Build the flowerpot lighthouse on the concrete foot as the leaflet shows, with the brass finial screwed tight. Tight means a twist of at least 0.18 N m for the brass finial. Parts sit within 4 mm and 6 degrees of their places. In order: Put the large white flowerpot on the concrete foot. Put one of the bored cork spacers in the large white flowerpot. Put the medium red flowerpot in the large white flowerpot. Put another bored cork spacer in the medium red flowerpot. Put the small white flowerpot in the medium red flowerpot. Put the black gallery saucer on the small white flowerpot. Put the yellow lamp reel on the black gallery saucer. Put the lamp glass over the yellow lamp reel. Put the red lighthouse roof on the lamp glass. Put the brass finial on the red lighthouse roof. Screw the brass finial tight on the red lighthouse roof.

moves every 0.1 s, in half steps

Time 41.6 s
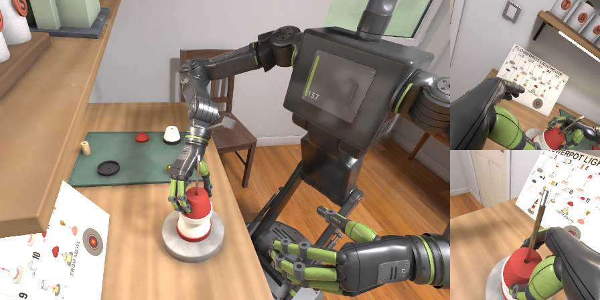C536 R497617358537587467432501427059t515511624i524582625m507587625r490543555l478542551e483582469 L539577311440538570576500565096t515512623i521394624m504394625r487393622l472396602e661554308

R503508505
R503504505
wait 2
Rt501515498i499492499m500492499
R501502504t499500500i500499500m500499500
R500500506t500498500i500502500m500502500
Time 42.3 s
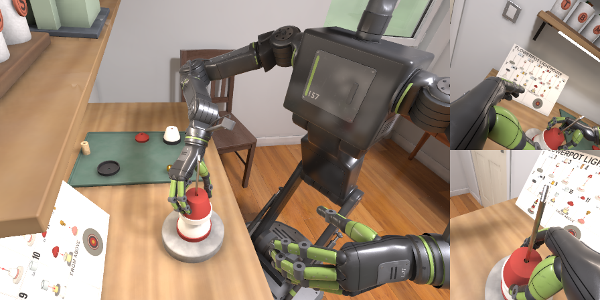C536 R497618359537587467432500427062t515509624i524584625m507588625r490543555l478542551e483582469 L539577311440538570576500565096t515512623i521394624m504394625r487393622l472396602e661554308

R497494508t500496500i500504500m500504500
R486474516501504498500t500493500i499505500m500505500r500499502l500499501
R471452528500508500500t500495500i499504500m500504500r500498506l501498505
R454440543500512500500t500498500m499500500r500499504l500499504
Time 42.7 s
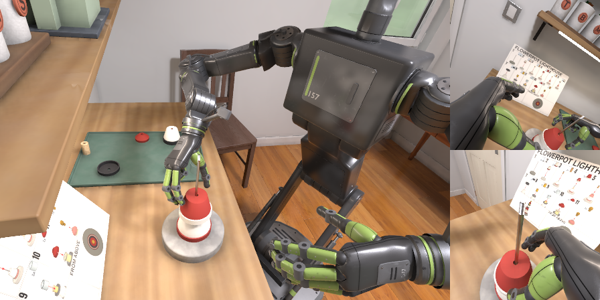C536 R493611363535587466429501429073t515503624i524589625m507593625r490541559l478540554e482579472 L539577311440538570576500565096t515512623i521394624m504394625r487393622l472396602e661554308

R438440557502514501500t500501500i500501500m499496500r500498504l501498504
R428450569502516501500i500499500m500495500r500499505l501499504
R424466574502518501500l501499504
R422478575502522501500t500501500r500501503
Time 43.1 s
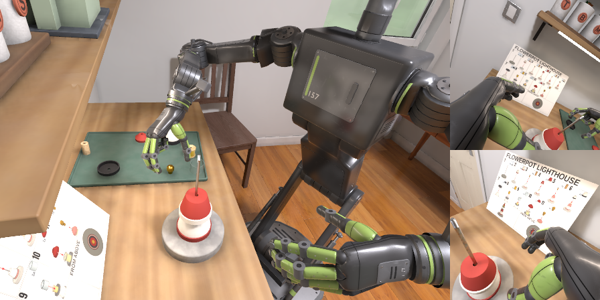C536 R477602377530588463421501439069t515504624i523588625m507589625r490540565l479539559e481570485 L539577311440538570576500565096t515512623i521394624m504394625r487393622l472396602e661554308

R419488576502524501500r500500502
R419496576502524501500
R419500576502524501500
R422506575502524501500
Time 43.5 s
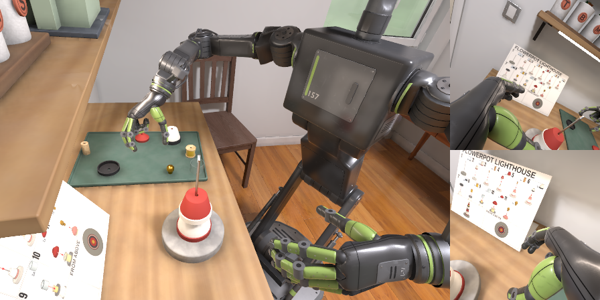C536 R459602393523588459411502455069t515505624i523588625m507589625r490540566l479539559e485564498 L539577311440538570576500565096t515512623i521394624m504394625r487393622l472396602e661554308

R420508574503526503500
R420510574503528503500
R423512573501528503500
R423514573502526501500
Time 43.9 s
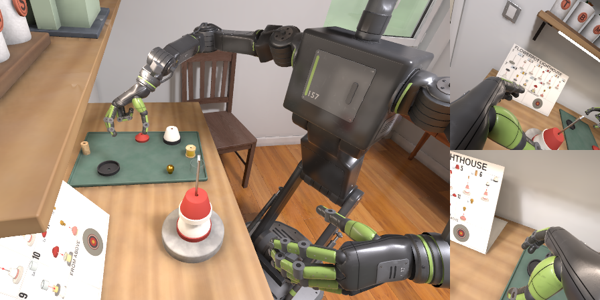C536 R441605409513589456403501474069t515505624i523588625m507588625r490540566l479539559e489560506 L539577311440538570576500565096t515512623i521394624m504394625r487393622l472396602e661554308

R421516571504526501500
R419518570503526503500
R420520568501526503500
R420520568502524501500e497496497
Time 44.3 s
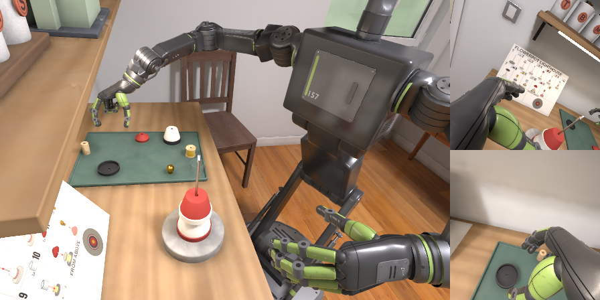C536 R422609424504590456400501493069t515505624i523588625m507588625r490540566l479539559e490559508 L539577311440538570576500565096t515512623i521394624m504394625r487393622l472396602e661554308

R419522565504524501500
R418526561503522503500
R420536555503520503500
R423548548501518503500
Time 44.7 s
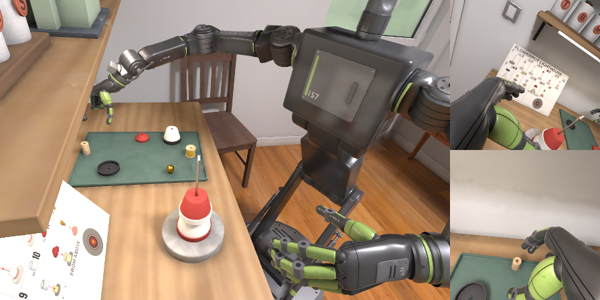C536 R403616436497590457400500509069t515505624i523588625m507588625r490540566l479539559e488561505 L539577311440538570576500565096t515512623i521394624m504394625r487393622l472396602e661554308

R430558533502516501500
R452560511502512501500
R477550492501508503500
R494530492
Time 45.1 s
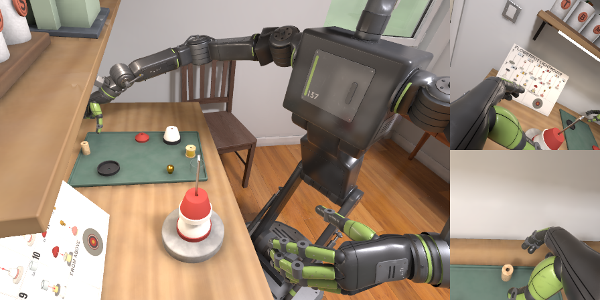C536 R394628438493591458401500517069t515505624i523588625m507588625r490540566l479539559e485568495 L539577311440538570576500565096t515512623i521394624m504394625r487393622l472396602e661554308

hold
hold
R503496499
R501498498t500505500i500495500m500495500
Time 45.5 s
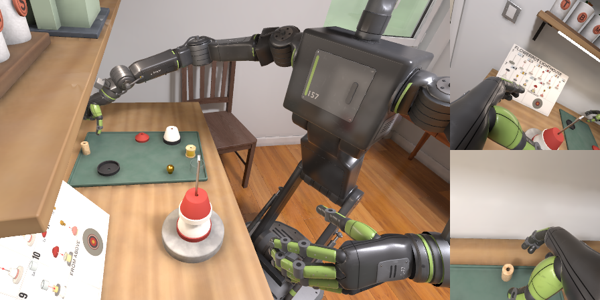C536 R393629438493591458401500517068t515505624i523588625m507588625r490540566l479539559e485569495 L539577311440538570576500565096t515512623i521394624m504394625r487393622l472396602e661554308

R501504496
R502510494t500505500i500495500m500495500
R501518492t500504500i500495500m500495500
R499522489t500504500i500495500m500495500
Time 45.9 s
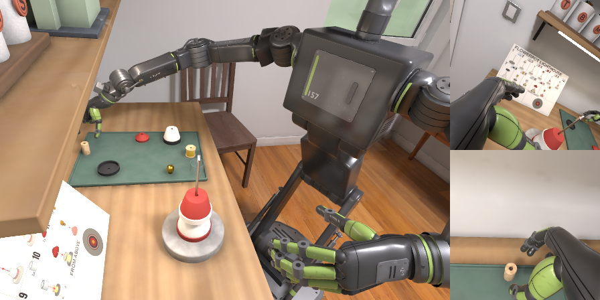C536 R393631437493591458401500517057t515511624i523582625m507582625r490540566l479539559e484570493 L539577311440538570576500565096t515512623i521394624m504394625r487393622l472396602e661554308

R500526487t500504500i500495500m500495500
R500528487t500504500i500495500m500495500
R501528485t500504500i500495500m500495500
R500526487t500504500i500495500m500495500
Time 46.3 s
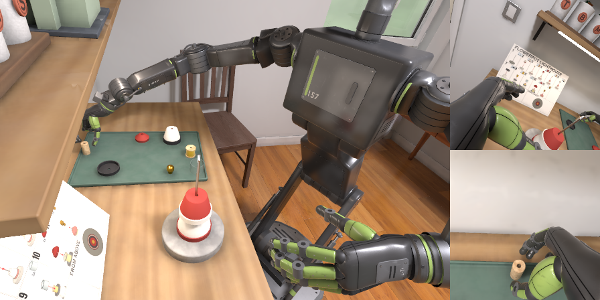C536 R393639433493591458401500517044t515516624i523575625m506575625r490540566l479539559e484574488 L539577311440538570576500565096t515512623i521394624m504394625r487393622l472396602e661554308

R501522490t500504500i500495500m500495500
R502516494t500504500i500495500m500495500
R502510494t500504500i500495500m500495500
R501504498t500504500i500495500m500494500
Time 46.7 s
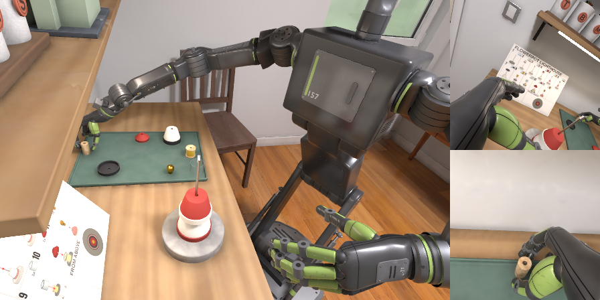C536 R392642432493591458401500517033t515521624i523568626m506568626r490540566l479539559e484576485 L539577311440538570576500565096t515512623i521394624m504394625r487393622l472396602e661554308

R501500498t500505500i500495500m500494500
R503498499t500505500i500495500m500494500
Rt500505500i500495500m500494500
Rt500505500i500494500m500494500
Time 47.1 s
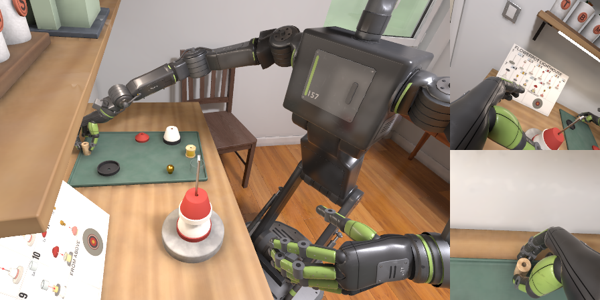C536 R392643432493591458401500517021t515526625i523562626m506561626r490540566l479539559e483576485 L539577311440538570576500565096t515512623i521394624m504394625r487393622l472396602e661554308

Rt500502500i500494500m500497500
Rt499500500i500494500m500500499
Rt500505499i500498499m500497498
Rt501512497i499497498m499494497r500501498l500501499
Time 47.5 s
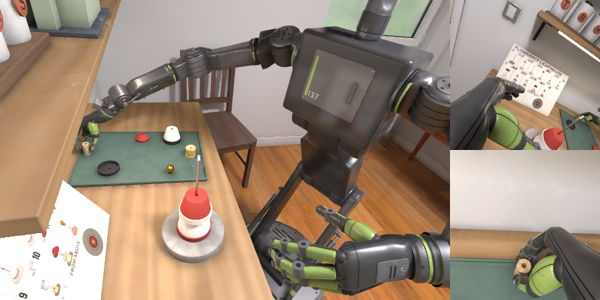C536 R392643432493591458401500517018t515526625i524558626m507560625r490540566l479539559e483576485 L539577311440538570576500565096t515512623i521394624m504394625r487393622l472396602e661554308

Rt501515496i499497498m499492498r500500497l501500497
Ri499496499r500500497l501500497
Rt500512497r500500497l501500497
R502494501i499495498r500500497
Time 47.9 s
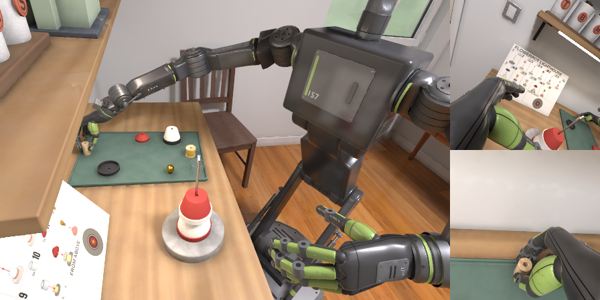C536 R392643432493591458401500517016t516528624i523558626m506560626r490540562l479539556e483576485 L539577311440538570576500565096t515512623i521394624m504394625r487393622l472396602e661554308

R503470499500498500500m500492496r500500497l500500498
R506442496500494500500
R516418491500490500500r500500497l500500498
R530406480500486500500
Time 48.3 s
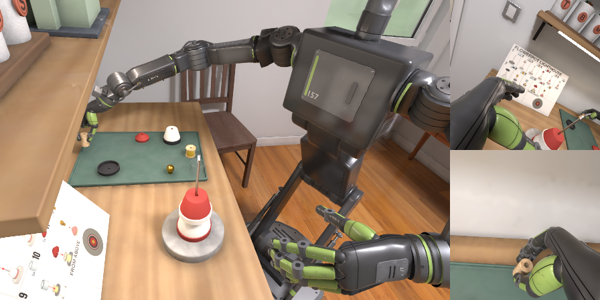C536 R395629430495591458401500512016t515528624i523557625m506560626r490540559l479539553e483571489 L539577311440538570576500565096t515512623i521394624m504394625r487393622l472396602e661554308

R546410469500484500500m500492497r500501498l500501498
R561420457500482500500t501514497i499495499m500491497
R570434450498482499500t501516496m500490496r499501499l500501499
R575442445498480499500i499494498r499501499l500501499
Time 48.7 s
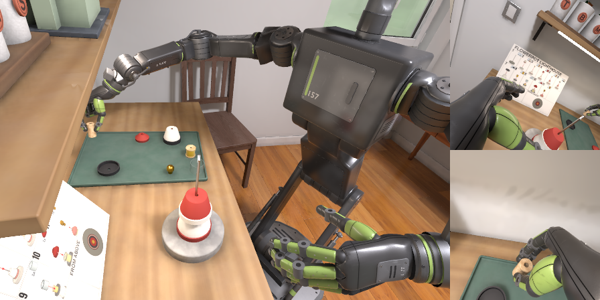C536 R408614421500591458400499499016t515528624i523558625m507560626r490541557l479540552e485564497 L539577311440538570576500565096t515512623i521394624m504394625r487393622l472396602e661554308

R578450444499478497500m499489495
R581454443501476498500r500501499l500501499
R581454443500476500500
R581454441498474499500
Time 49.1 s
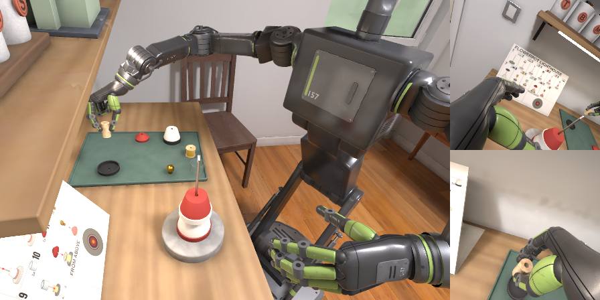C536 R424605410506591459401499483015t515528624i523557625m506560626r490542556l478541551e485561500 L539577311440538570576500565096t515512623i521394624m504394625r487393622l472396602e661554308

R581454441499474497500
R581452441499474497500
R581452443498474499500
R578452444500474500500
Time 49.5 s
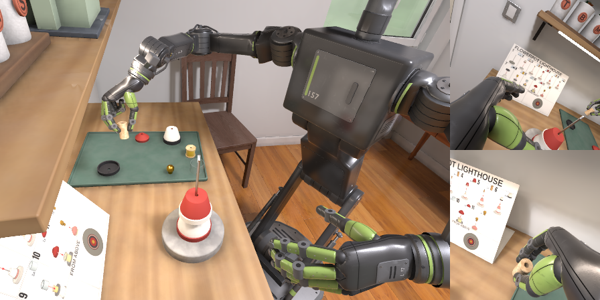C536 R444594396515591461407499462015t515528624i523557625m506560626r490542556l478542551e484561498 L539577311440538570576500565096t515512623i521394624m504394625r487393622l472396602e661554308

R578450444501476498500
R578450444501476498500
R578450444498476499500
R578448444498476499500t500514497i499496499m500491496r500501499
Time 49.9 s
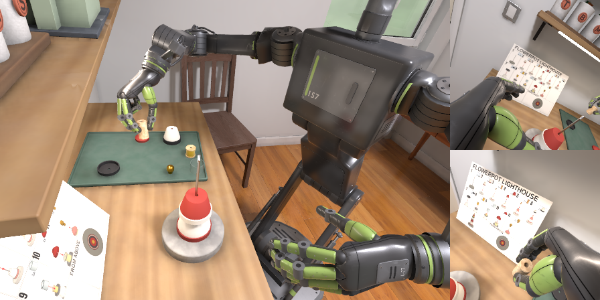C536 R459585385522591464415500448015t515528624i523557625m506560626r490542556l478542551e481560490 L539577311440538570576500565096t515512623i521394624m504394625r487393622l472396602e661554308

R580448445500478500500t500512497i499497499e480486447
R581450443500480500500t500511497e481486439
R581454443501480498500t500512497
R581456443501480498500t500512497m499492496
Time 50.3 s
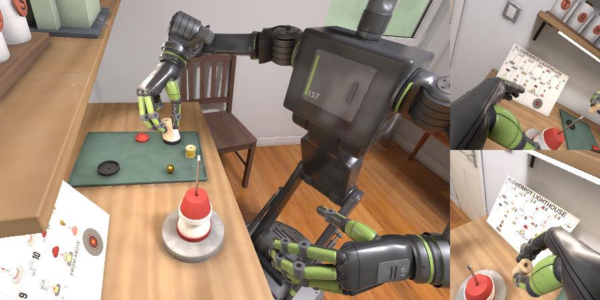C536 R479573371528591469425500433016t515528625i523557625m507560626r490543556l478542550e477558477 L539577311440538570576500565096t515512623i521394624m504394625r487393622l472396602e661553308

R583464441498484499500
R582472443498486499500
R568486453500488500500
R549498468500492500500
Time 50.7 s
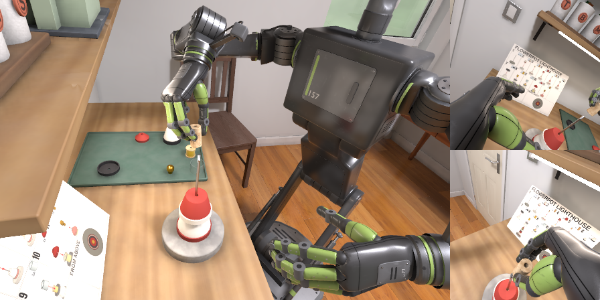C536 R495569360531591472432500426016t515528625i523557625m506560626r490543556l478542550e475556461 L539577311440538570576500565096t515512623i521394624m504394625r487393622l472396602e661553308

R527502484i500497499
hold
R501498504
hold
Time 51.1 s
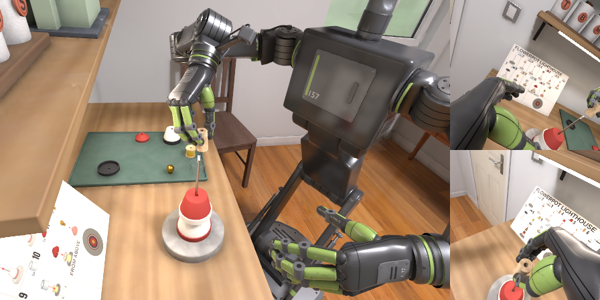C536 R497569359531591472433500426016t515528625i524557625m506560626r490543556l478542550e475556458 L539577311440538570576500565096t515512623i521394624m504394625r487393622l472396602e661553308

R501500504499500502500
R499504502504500508500
R500506500511500512500
R502508501512500515500
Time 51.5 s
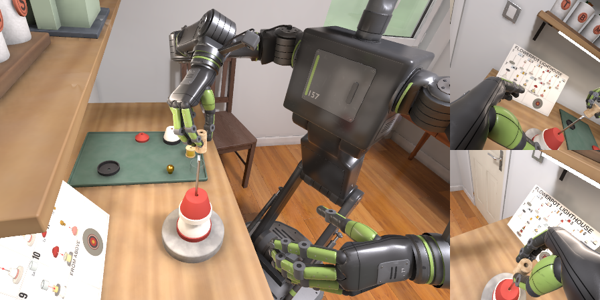C536 R497571358525594476433500426016t515528625i524557625m506560626r490543556l478542550e475555456 L539577311440538570576500565096t515512623i521394624m504394625r487393622l472396602e661553308

R502508501510500514500
R499512502
R501516503501500503500
R501524504
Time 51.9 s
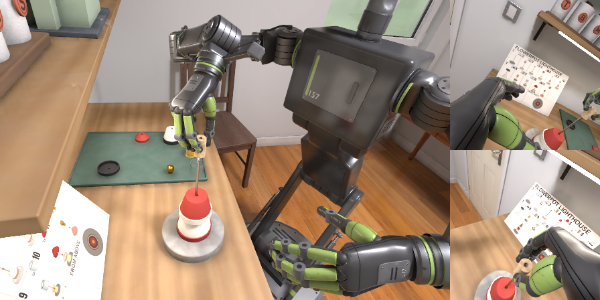C536 R497575358520596480433499426016t515528625i524557625m506560626r490543556l478542550e475555454 L539577311440538570576500565096t515512623i521394624m504394625r487393622l472396602e661553308

R501536504
R501558504
R501578504
R501590504
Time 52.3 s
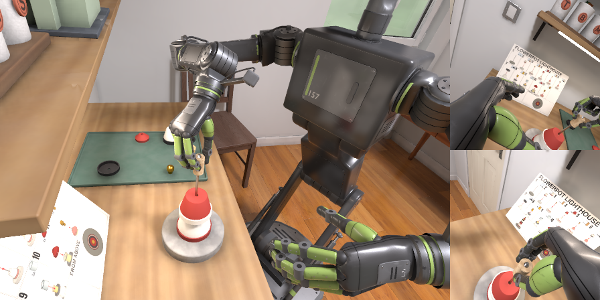C536 R497589358521596480433499426016t515528625i524557625m506560626r490543556l478542550e476561456 L539577311440538570576500565096t515512623i521394624m504394625r487393622l472396602e661553308

R501588504
R503572503
R503552503t500513496i499496498m500491496
R503534505t501514496i499495498m500490496
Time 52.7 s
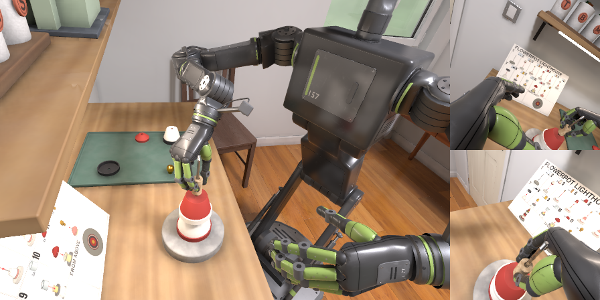C536 R497603358521596480433499426015t515529624i524557625m507561626r490543556l478542550e478569459 L539577311440538570576500565096t515512623i521394624m504394625r487393622l472396602e661553308

R501522504t501513496i499496498
R501510503t501514496i499495498
Rt501515495i499494498m499488495
hold
hold
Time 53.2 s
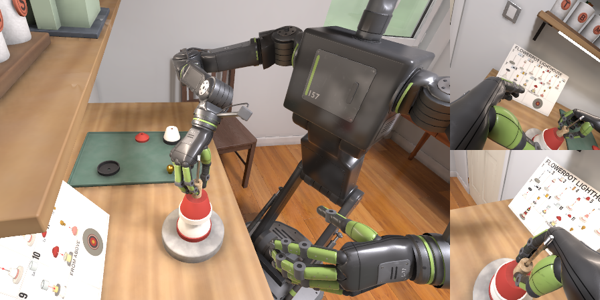C536 R497605358520596479433498426015t516529624i524557625m507561626r490543556l478542550e478571459 L539577311440538570576500565096t515512623i521394624m504394625r487393622l472396602e661553308

R501500504t500508498i499498499m499494498
R501498504t500500501i500501500m500500501
R501496504t500498500i500503500m500502500
R497490508t500496500i500504500m500504500
R492470516500502500500t500490499i501513500m500512498r500499502l500499501
R483448530498506499500t500479500i502527500m500525498r500498506l500499503
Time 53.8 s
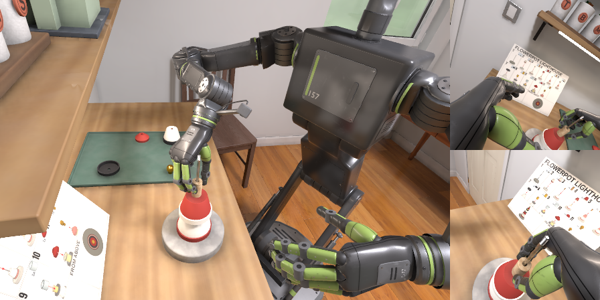C536 R496603360520596480432499426027t516524624i524564625m507567626r490542556l478541551e478569460 L539577311440538570576500565096t515512623i521394624m504394625r487393622l472396602e661553308

R474448559496510499500t500471500i499538498m500531499r500499504l501498506
R467462586497512497500t499479500i498525500r500499503
R464486602497514497500i498510500r500499505l500500502
R466506607495516496500t500498500l500500502
